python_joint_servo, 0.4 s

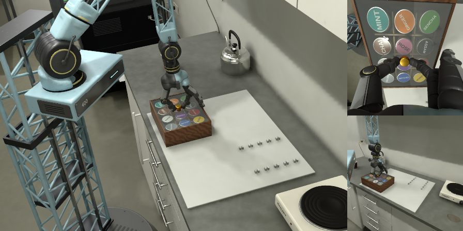R joints -53 42 -1 135 17 0 -3, 330 352 113, 3 3 -100, 78 62 4, 21, tips 0 -25 175, 30 102 174, 0 19 177, -30 95 176. Torso joints 716. Base. Camera 1079 -1110 1204, -39 72 -57, 91 41 -10
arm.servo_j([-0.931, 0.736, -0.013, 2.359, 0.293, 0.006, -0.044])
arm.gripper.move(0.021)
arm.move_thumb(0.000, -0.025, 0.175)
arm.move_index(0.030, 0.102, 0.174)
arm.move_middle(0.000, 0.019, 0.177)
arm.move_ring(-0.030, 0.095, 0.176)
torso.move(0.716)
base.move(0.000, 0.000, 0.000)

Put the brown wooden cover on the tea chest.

arm.servo_j([-0.931, 0.739, -0.012, 2.357, 0.293, 0.004, -0.044])
arm.gripper.move(0.008)
arm.move_thumb(0.000, -0.026, 0.175)
arm.move_index(0.030, 0.103, 0.174)
arm.move_middle(0.000, 0.019, 0.178)
arm.move_ring(-0.030, 0.096, 0.176)
